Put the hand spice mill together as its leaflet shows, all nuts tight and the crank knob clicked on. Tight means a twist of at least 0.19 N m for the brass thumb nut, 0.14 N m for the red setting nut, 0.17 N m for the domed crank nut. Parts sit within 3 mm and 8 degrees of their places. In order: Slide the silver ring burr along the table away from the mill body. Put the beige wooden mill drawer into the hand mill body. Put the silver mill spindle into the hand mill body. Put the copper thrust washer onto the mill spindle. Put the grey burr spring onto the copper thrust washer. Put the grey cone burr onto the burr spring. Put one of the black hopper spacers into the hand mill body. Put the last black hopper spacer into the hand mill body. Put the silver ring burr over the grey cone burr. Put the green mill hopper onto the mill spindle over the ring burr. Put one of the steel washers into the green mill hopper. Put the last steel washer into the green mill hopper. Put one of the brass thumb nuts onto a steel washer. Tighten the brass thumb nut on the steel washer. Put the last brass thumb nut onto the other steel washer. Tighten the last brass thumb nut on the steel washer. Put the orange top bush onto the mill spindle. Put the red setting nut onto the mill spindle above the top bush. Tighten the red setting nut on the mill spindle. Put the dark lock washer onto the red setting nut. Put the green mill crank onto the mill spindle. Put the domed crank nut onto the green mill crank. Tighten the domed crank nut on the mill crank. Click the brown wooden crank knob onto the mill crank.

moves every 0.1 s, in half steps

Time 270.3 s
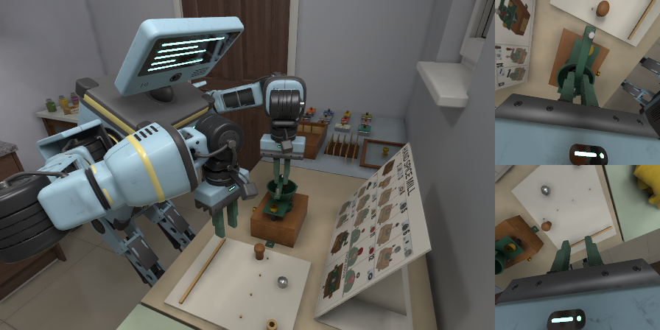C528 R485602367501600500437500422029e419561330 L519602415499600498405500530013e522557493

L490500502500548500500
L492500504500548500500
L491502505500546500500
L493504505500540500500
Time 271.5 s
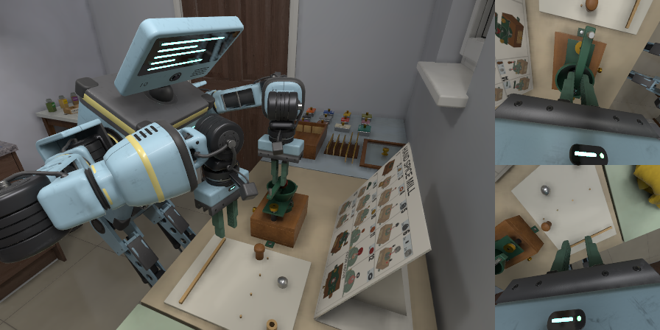C528 R485602367501600500437500422029e419560330 L518603416499600498409500542013e522558494

hold
L500500500500500500500
hold
L500500500500500500517
hold
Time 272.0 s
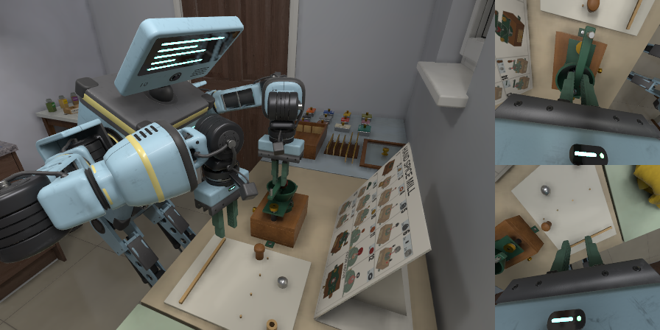C528 R485602367501600500437500422029e419560330 L518603416499600498409500541020e522558493

hold
hold
hold
hold
R510508500500488500510 L500484500
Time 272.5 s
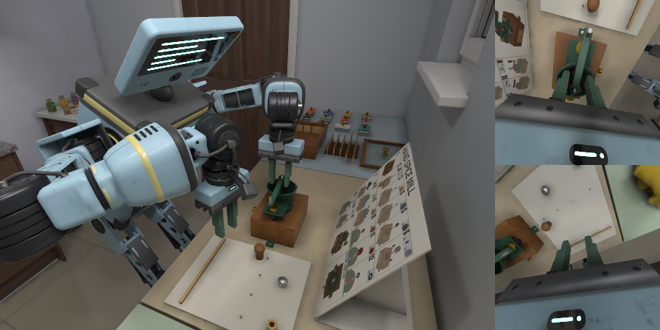C528 R485602367501600500438500422029e419560330 L518603416499600498409500541030e522558493

R521518499500472500500 L499470502498500499500
R541532497500446500500 L486472504494504488500
R555544496500426500500e544518512 L474482510490510474508
R562548496500418500500e549516516 L463490514482516459500e500462538
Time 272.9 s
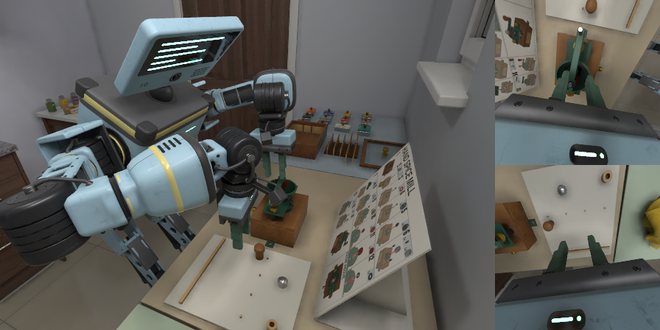C528 R495609366500600500476500403039e425563332 L515598417512599492412514545037e522554496

R559546497500418500500e544520515 L453494516475518449500
R559546497500418500500e547522518 L455500518468520441500
R561548495498416499500e548524521 L466510514461522437500e495478522
R561550495498418499500e546526522 L476516511456522436500e495474522
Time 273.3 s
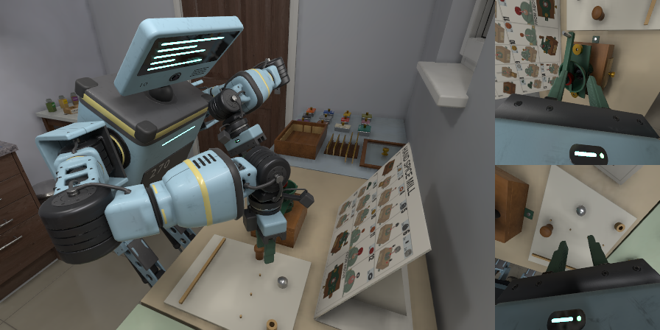C528 R507619365500600500536500407039e436568336 L506599420550579464436561547038e521546504

R552546496500430500500e538524520 L485514503454520442500e494482508
R544540497500440500500e533520519 L490510497454518445500e498508483
R532534495500456497500 L497506485453514447500e505528463
R517534498500478497500 L507502472452512448500e500538446
